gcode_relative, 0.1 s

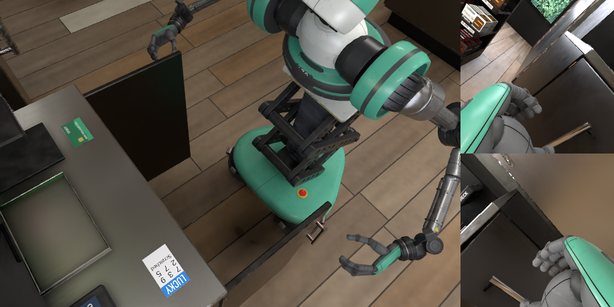R 323 -510 712, 43 88 -20, 90 -44 1, 50, tips 15 14 124, 21 79 125, 4 80 125, -13 79 122, -28 82 109. L 322 422 701, 43 -89 -16, -89 -45 8, 50, tips 15 -14 124, 21 -79 125, 4 -80 125, -12 -79 122, -27 -81 109. Camera 792 403 1654, -36 -38 -85, -78 62 5

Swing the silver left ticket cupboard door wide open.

M2
